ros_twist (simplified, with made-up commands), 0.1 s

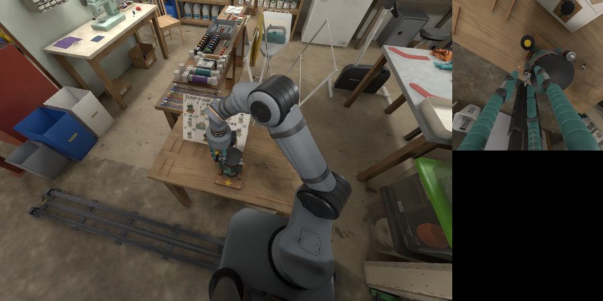R 400 317 216, 0 0 -100, 97 -24 0, 44. Base. Head 15 57. Camera 7 186 915, 52 14 -84, 25 -97 0

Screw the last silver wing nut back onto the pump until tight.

twist: {linear: {x: 0.002, y: -0.008, z: 0.049}, angular: {x: 0.00, y: 0.00, z: 0.08}}
gripper: {position: 0.044}
cmd_vel: {linear: {x: 0.000, y: 0.000}, angular: {z: 0.00}}
head: {pan: 0.00, tilt: 0.00}
